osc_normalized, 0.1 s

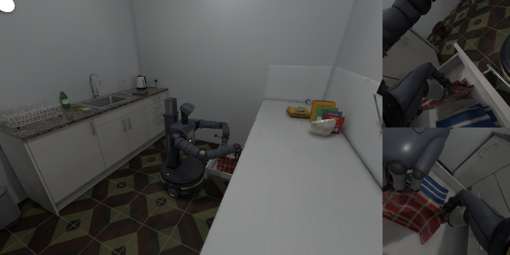R 617 -27 557, 5 0 -100, -1 100 0, 0, tips 17 46 122, 22 59 126, 4 55 124, -13 51 121, -27 53 109. L 469 -31 564, 5 0 -100, -1 100 0, 0, tips 17 -37 124, 22 -52 126, 5 -52 126, -12 -47 122, -28 -49 109. Base. Camera 842 -1462 1525, -40 82 -41, 90 44 -1

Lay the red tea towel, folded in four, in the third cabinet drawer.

[-0.001, 0.048, -0.007, 0.004, -0.003, 0.000, 1.00, 0.000, 0.000, 0.000, 0.000, 0.000, 0.000, 0.000, 0.000, 0.000, 0.000, 0.000, 0.000, 0.000, 0.000, 0.000, -0.002, 0.049, -0.005, 0.000, 0.000, 0.000, 1.00, 0.000, 0.000, 0.000, 0.000, 0.000, 0.000, 0.000, 0.000, 0.000, 0.000, 0.000, 0.000, 0.000, 0.000, 0.000, 0.000, 0.000, 0.000]
